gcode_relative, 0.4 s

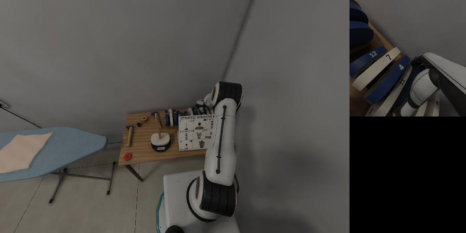R 746 -205 65, -7 -13 -99, 99 11 -8, 136, tips 22 -24 169, 30 151 173, 6 159 172, -18 155 170, -40 152 143. Base. Camera 19 146 920, 64 -8 -77, -13 -99 0

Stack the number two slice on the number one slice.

G91 G1 X0.0 Y0.0 Z0.0 A0.0 B0.0 C0.0 S135.7
M100 (thumb) -0.6 8.7 2.4
M100 (index) 0.0 -5.4 3.4
M100 (middle) -0.5 -9.8 3.2
M100 (ring) 0.1 -4.4 2.3
M100 (little) -0.1 -3.6 1.9
